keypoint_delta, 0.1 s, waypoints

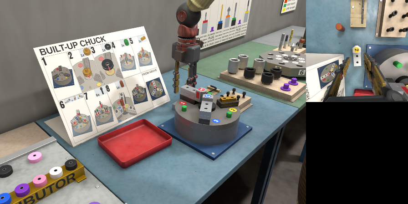R 118 433 912, 0 100 0, 75 0 -66, 48. Camera 507, 0 47 88, 100 -1 0

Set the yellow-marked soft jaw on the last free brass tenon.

R500520501500500499501500500
